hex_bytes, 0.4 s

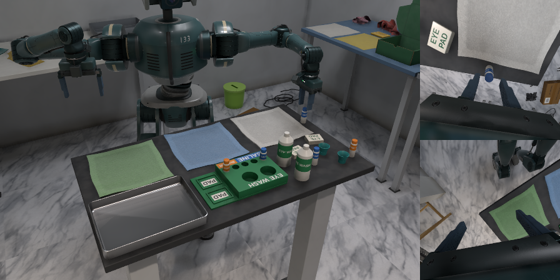R -445 549 1172, 1 100 1, 100 -1 8, 110. L 384 690 1347, 0 100 1, -42 -1 91, 44. Base. Camera 1575, 0 54 84, 100 1 0

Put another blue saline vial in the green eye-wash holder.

8008008008008008000007F97E09738008008009A6800800800
